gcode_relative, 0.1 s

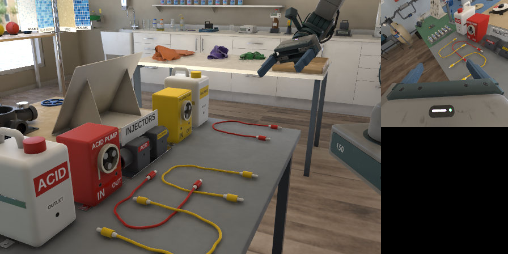R 319 -155 304, 69 56 -45, 50 -83 -25, 110. Base. Camera 668 738 472, -12 -94 -33, -99 13 0

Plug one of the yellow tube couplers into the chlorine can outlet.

M100 (base) 6.3 0.0 0.3
